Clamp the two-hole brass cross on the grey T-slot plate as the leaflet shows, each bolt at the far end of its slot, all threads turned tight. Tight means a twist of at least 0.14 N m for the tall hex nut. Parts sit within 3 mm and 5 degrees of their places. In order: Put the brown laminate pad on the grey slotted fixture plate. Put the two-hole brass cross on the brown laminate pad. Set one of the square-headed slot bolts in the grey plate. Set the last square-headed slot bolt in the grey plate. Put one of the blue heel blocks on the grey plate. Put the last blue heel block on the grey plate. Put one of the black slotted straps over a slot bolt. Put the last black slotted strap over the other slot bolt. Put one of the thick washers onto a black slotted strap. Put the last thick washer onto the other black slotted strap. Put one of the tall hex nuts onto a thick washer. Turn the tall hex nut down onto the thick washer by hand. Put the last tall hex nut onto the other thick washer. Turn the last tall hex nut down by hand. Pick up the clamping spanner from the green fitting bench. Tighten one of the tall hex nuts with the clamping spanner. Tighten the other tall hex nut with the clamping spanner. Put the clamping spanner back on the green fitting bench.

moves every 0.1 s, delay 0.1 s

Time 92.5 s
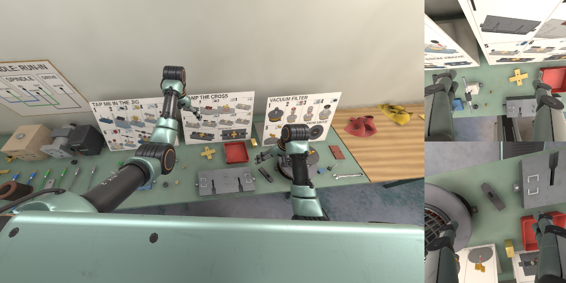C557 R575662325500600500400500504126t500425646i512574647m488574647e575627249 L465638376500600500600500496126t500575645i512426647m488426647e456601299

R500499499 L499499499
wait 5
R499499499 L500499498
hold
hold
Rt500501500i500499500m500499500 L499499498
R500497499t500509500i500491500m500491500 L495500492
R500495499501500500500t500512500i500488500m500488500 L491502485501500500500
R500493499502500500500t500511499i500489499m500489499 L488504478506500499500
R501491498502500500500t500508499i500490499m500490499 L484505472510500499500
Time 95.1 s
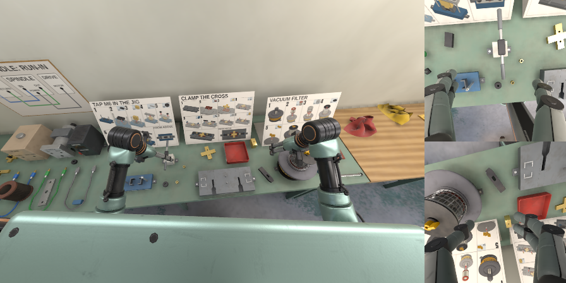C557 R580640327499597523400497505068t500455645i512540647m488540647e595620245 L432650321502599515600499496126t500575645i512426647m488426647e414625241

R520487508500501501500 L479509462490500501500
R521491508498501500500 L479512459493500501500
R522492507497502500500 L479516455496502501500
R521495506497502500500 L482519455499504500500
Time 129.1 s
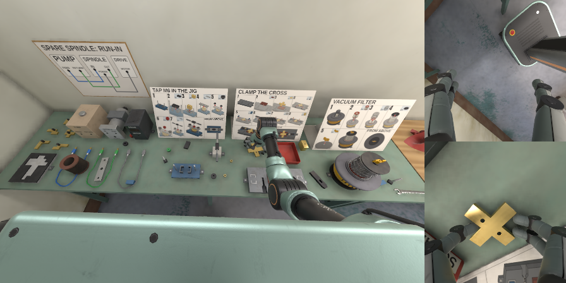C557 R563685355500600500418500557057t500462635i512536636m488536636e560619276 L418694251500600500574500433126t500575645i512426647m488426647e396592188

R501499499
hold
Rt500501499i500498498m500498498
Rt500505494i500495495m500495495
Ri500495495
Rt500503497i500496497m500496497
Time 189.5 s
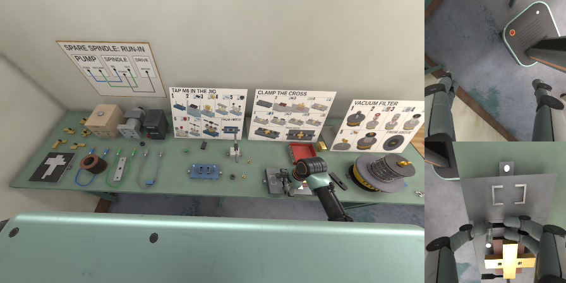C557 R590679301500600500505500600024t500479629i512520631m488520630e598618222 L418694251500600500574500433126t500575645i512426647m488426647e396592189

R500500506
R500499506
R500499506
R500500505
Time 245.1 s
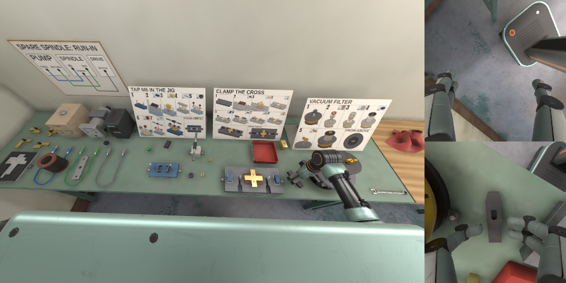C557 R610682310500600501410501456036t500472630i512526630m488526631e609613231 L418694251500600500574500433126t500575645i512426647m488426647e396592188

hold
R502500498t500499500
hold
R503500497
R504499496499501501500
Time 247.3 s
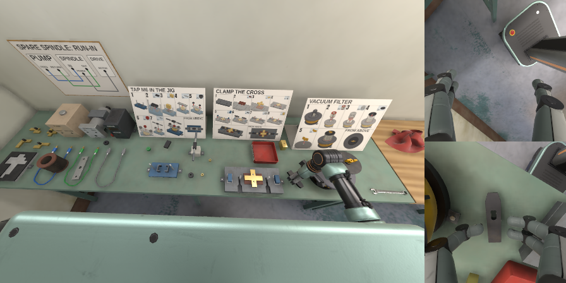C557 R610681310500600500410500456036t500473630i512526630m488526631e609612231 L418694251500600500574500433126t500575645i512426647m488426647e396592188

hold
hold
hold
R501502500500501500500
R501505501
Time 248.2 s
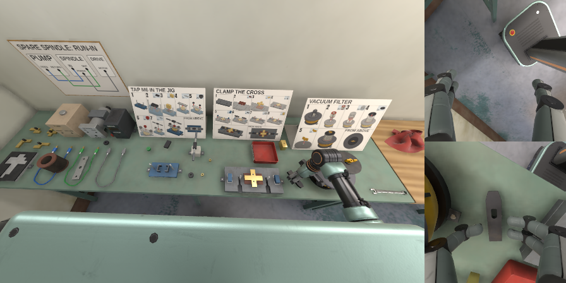C557 R610681310501600500410501456037t500472630i512526630m488526631e608613232 L418694251500600500574500433126t500575645i512426647m488426647e396592189

hold
R500499499
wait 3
R501499498t500500501
R502499496
R502499495
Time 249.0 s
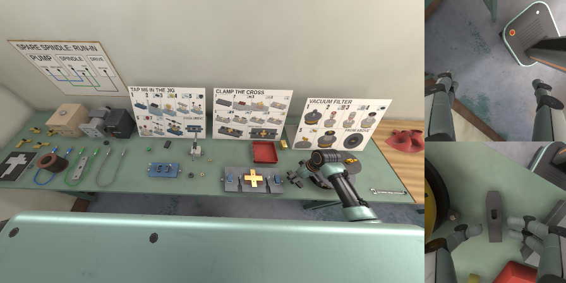C557 R610682310500600500410500456037t500472629i512526630m488526631e608613232 L418694251500600500574500433126t500575645i512426647m488426647e396592188

R500499500500500500500
hold
hold
hold
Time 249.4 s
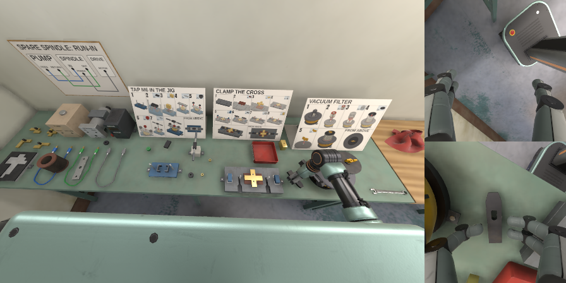C557 R610682310500600500410500456036t500473630i512526630m488526631e608613232 L418694251500600500574500433126t500575645i512426647m488426647e396592189

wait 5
Rt500500499
hold
R500499500
R500495500
R500491500
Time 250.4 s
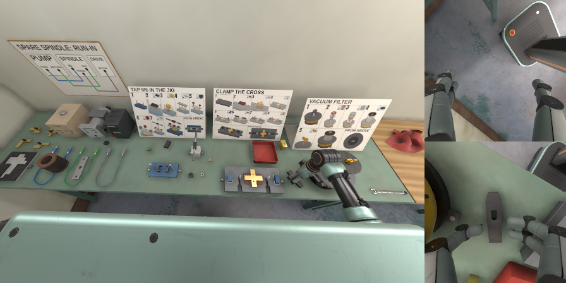C557 R610682310500600500410500456036t500473629i512526630m488526631e608613232 L418694251500600500574500433126t500575645i512426647m488426647e396592189

R500493499
Rt500499501
hold
hold
R501502499501501501500
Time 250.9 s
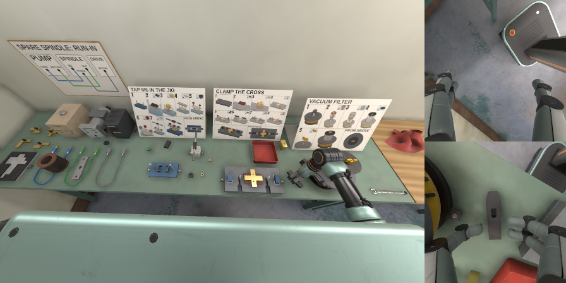C557 R610680310501600500410500456036t500473630i512526630m488526631e609612231 L418694251500600500574500433126t500575645i512426647m488426647e396592189

R502504498
R503505497500500500500
R503506497
hold
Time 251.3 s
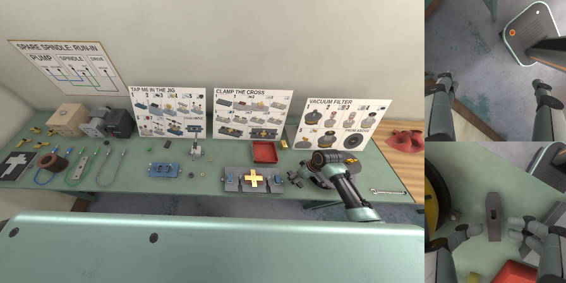C557 R610681310501600500410501456036t500473630i512526630m488526631e610612231 L418694251500600500574500433126t500575645i512426647m488426647e397592189

hold
hold
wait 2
R503500499500501501500
R504500499t500498500
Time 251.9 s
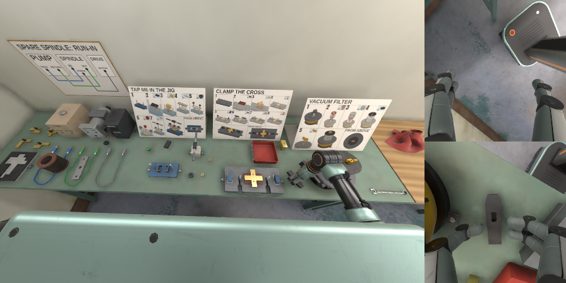C557 R610682309500600500410500456036t500473630i512526630m488526631e609612231 L418694251500600500574500433126t500575645i512426647m488426647e396592188

R500499500500500500500
hold
Rt500498499
R501499500
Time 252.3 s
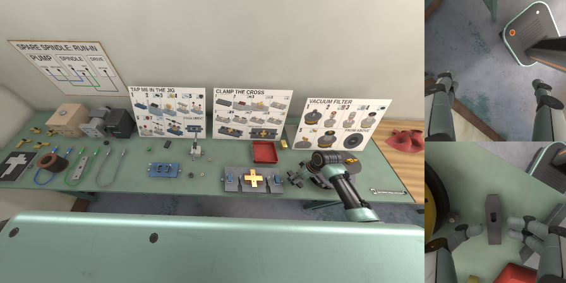C557 R610682309500600500410500456036t500473630i512526630m488526631e609612231 L418694251500600500574500433126t500575645i512426647m488426647e396592188

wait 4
Rt500499501
hold
hold
hold
R501496500
R501493500
R501492500
R502493500
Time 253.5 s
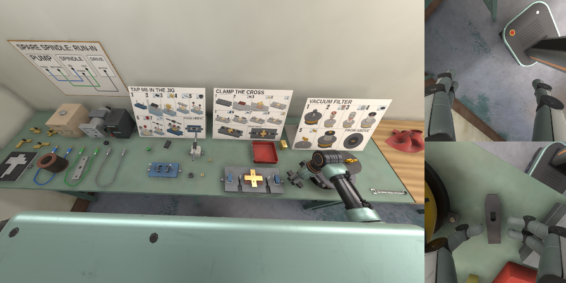C557 R610681309500600500410500456036t500473630i512526630m488526631e609612231 L418694251500600500574500433126t500575645i512426647m488426647e396592188

R502496500
hold
Rt500498500
hold
hold
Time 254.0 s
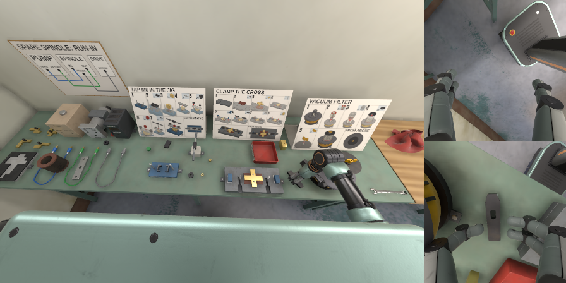C557 R610679309500600500410500456035t500474630i512526630m488526631e610611231 L418694251500600500574500433126t500575645i512426647m488426647e396592189

R501502500t500497500
R501504500
R501506500
R502506500500501501500
hold
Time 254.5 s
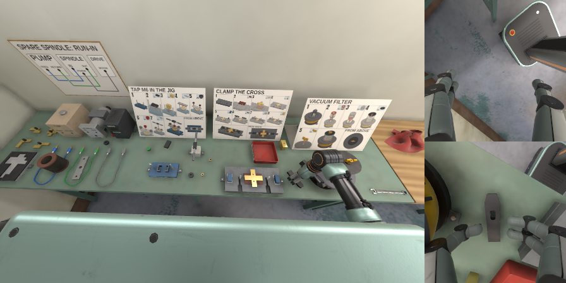C557 R610681309501600500410501456037t500472630i512526630m488526631e610612231 L418694251500600500574500433126t500575645i512426647m488426647e396592189

hold
Rt500500499
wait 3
R504501500t500500501
R505501500499500502500
R501500500500500500500
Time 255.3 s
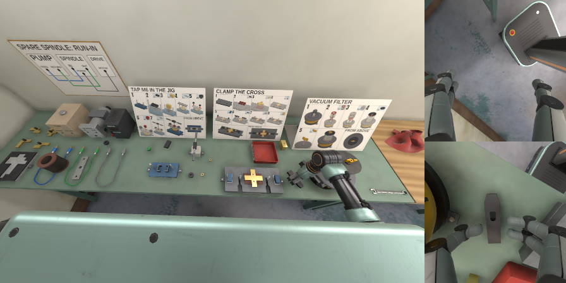C557 R610682309501600500410501456036t500473629i512526630m488526631e609612231 L418694251500600500574500433126t500575645i512426647m488426647e396592189

hold
hold
R500499499
hold
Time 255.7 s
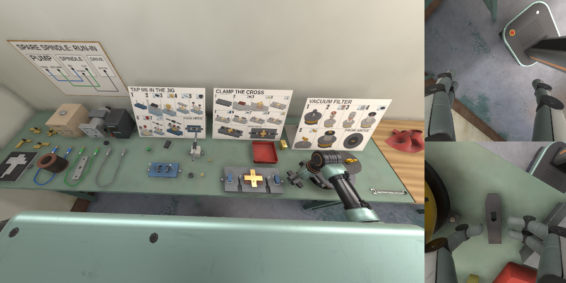C557 R610682309501600500410501456036t500473630i512526630m488526631e609612231 L418694251500600500574500433126t500575645i512426647m488426647e396592189

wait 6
R500499500
R500495500
R500491500500500501500
hold
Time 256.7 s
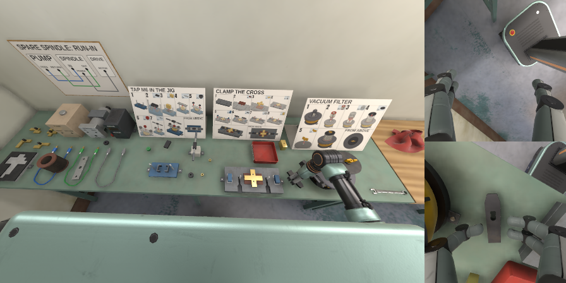C557 R610681309500600500410500456036t500473630i512526630m488526631e609612230 L418694251500600500574500433126t500575645i512426647m488426647e396592188

Rt500499499
R501499499
hold
R501499500t500499500
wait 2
R499499503t500498501
R498499507
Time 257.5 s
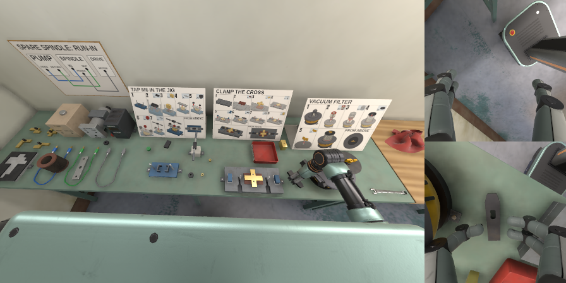C557 R610680309500600500410500456036t500473629i512526630m488526631e610611231 L418694251500600500574500433126t500575645i512426647m488426647e396592189

R497499508500501501500
R497499506t500501500
R498500503t500501500
hold
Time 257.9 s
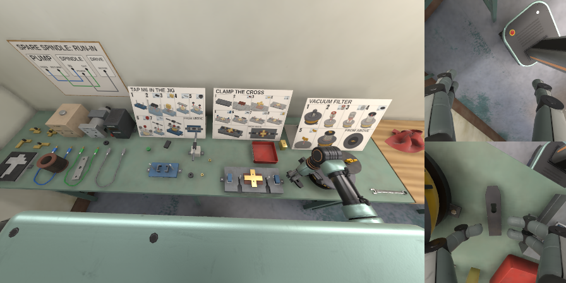C557 R608679312499600500410499457037t500472630i512526630m488526631e608613233 L418694251500600500574500433126t500575645i512426647m488426647e396592188

hold
hold
hold
R499499499500500499500
R499500499
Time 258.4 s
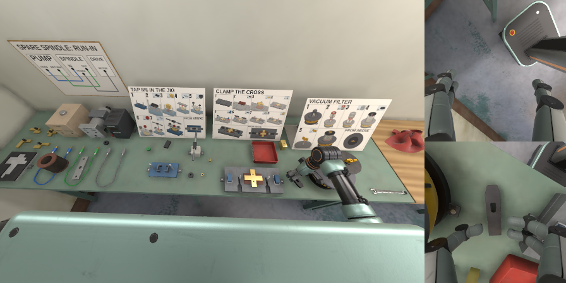C557 R608679312499600500410500457036t500473630i512526630m488526631e608613233 L418694251500600500574500433126t500575645i512426647m488426647e396592189

R499503499
R500504500
R500504500
R500504500
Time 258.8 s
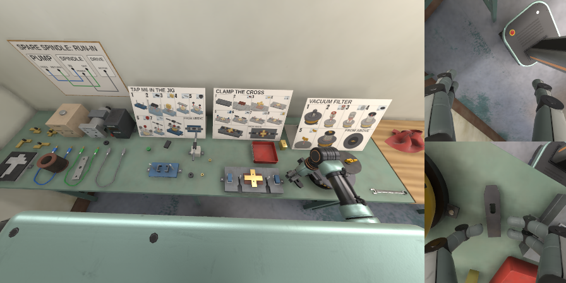C557 R608681312500600500410500457036t500473630i512526630m488526631e607614233 L418694251500600500574500433126t500575645i512426647m488426647e396592189

R500505499
R500505499
R500505499
R500504500
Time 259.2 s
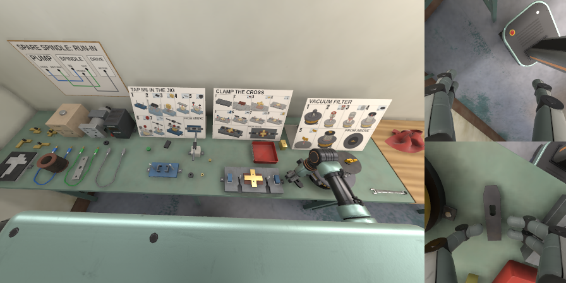C557 R608683312500600500410500457036t500473630i512526630m488526631e606615233 L418694251500600500574500433126t500575645i512426647m488426647e396592189

R500504500
R500504500
R499505500
R499504500
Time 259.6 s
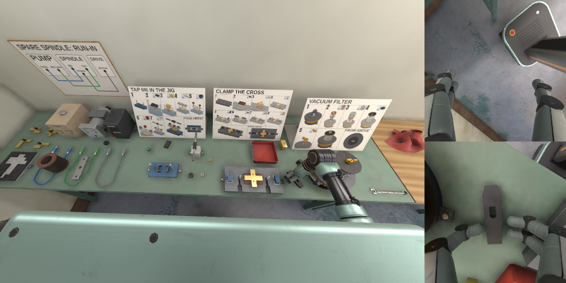C557 R608685312500600500410500457036t500473630i512526630m488526631e604616234 L418694251500600500574500433126t500575645i512426647m488426647e396592189

R500503499
R500503499
R500503499
R500499500
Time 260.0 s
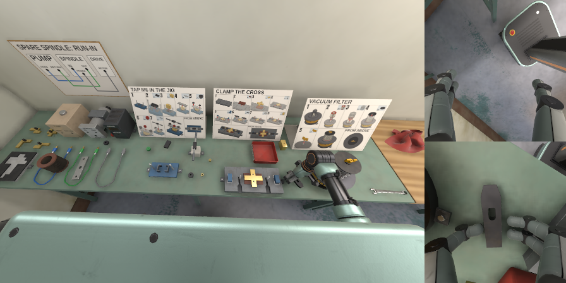C557 R608687312500600500410500457036t500473630i512526630m488526630e603616234 L418694251500600500574500433126t500575645i512426647m488426647e396592189

hold
hold
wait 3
Rt500502500i500498500m500497500
Rt500505500i500495500m500495500
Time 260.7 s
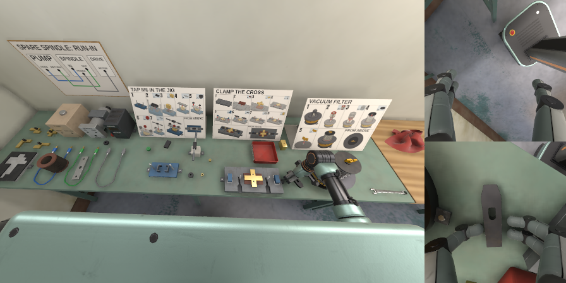C557 R608687312500600500410500457036t500473630i512526630m488526631e603616234 L418694251500600500574500433126t500575645i512426647m488426647e396592189

Rm500495500
Ri500495500m500495500
Rt500498500i500495500m500495500
Ri500495500m500495500
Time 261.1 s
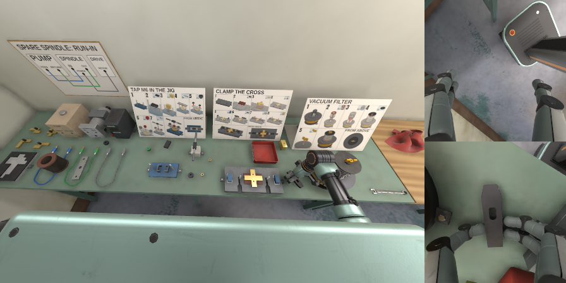C557 R608687312500600500410500457026t500477630i512520630m488520631e603616234 L418694251500600500574500433126t500575645i512426647m488426647e396592188

Ri500495500m500495500
Ri500495500m500500499
Ri500495500m500501500
Rt500506498i500498499m500497499
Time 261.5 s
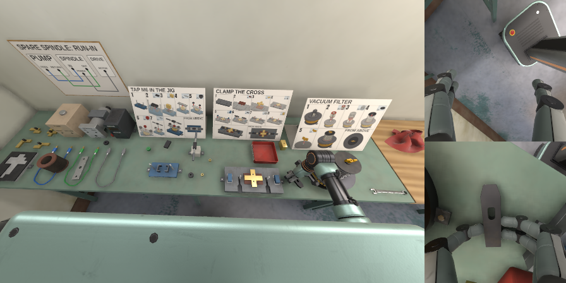C557 R608687312500600500410500457025t500474630i512516631m488517630e603616234 L418694251500600500574500433126t500575645i512426647m488426647e396592189

Rt500510496i500496497m500494497
Rt500513494i500493495m500491496
Rt500511495
Rt500511496i500491496m500491497
hold
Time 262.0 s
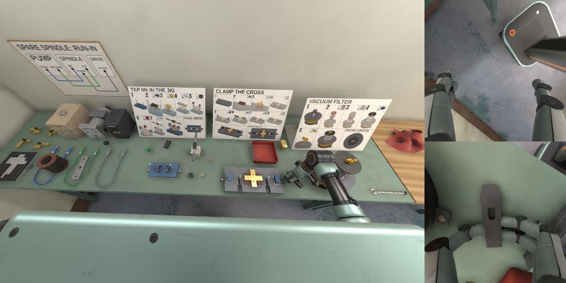C557 R608687312500600500410500457021t500477629i512515630m488515630e603616234 L418694251500600500574500433126t500575645i512426647m488426647e396592188

hold
hold
R500494499500499500500
R499488499
R497483499500501500500
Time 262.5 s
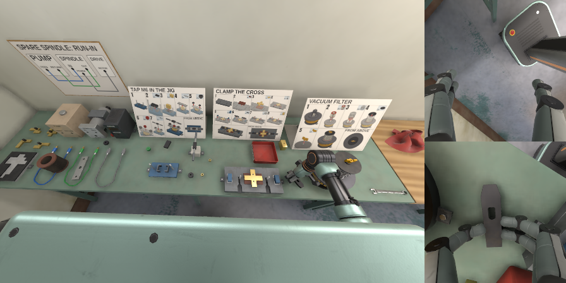C557 R608686312500600500410500456021t500478630i512515631m488515630e604616234 L418694251500600500574500433126t500575645i512426647m488426647e396592188

R495481499499504500500
R494483499499512500500
R491487499500520500500
R487488498500525500500
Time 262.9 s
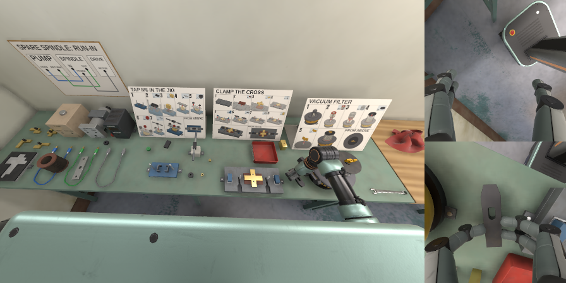C557 R606679312500600499405500468021t500478630i512515631m488515630e606614233 L418694251500600500574500433126t500575645i512426647m488426647e396592188

R485486498500529500500
R484486498500531500500
R483487497500530500500
R482487497500530500500
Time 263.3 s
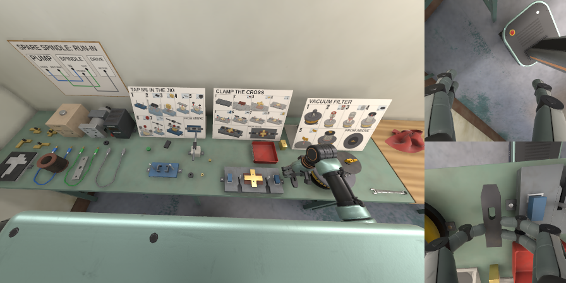C557 R599673311500600500401500512021t500478630i512515631m488515630e605615232 L418694251500600500574500433126t500575645i512426647m488426647e396592188

R481488497500531500500
R483491497500530500500
R484492497500530501500
R484493497500531501500
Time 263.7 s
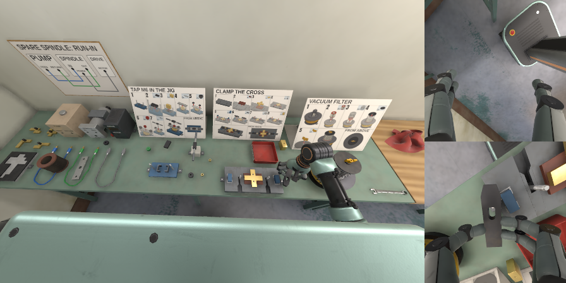C557 R592669310500600500416500555021t500478630i512515631m488515630e601618232 L418694251500600500574500433126t500575645i512426647m488426647e396592188

R484493497500530500500
R483494498499531500500
R483495498499531500500
R484495498500530500500
